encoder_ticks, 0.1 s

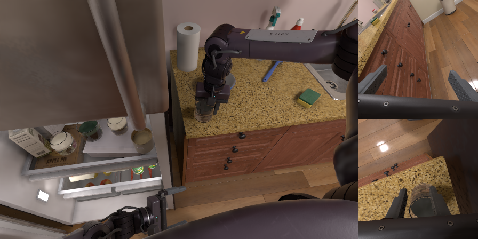R joints 94 48 -111 88 -72 4 -23, 517 -284 316, 0 0 -100, 46 89 0, 39. L joints 30 39 -98 97 -2 11 -15, 259 -87 177, 3 -93 -38, -77 22 -60, 110. Torso joints 895. Camera 125 -26 877, 56 -20 -80, -34 -94 0
3123,2595,787,3050,1225,2088,1790,39,2389,2491,937,3150,2025,2179,1877,110,895

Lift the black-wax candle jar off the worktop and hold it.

3131,2537,769,2937,1230,2134,1632,79,2388,2491,937,3149,2025,2179,1877,110,895
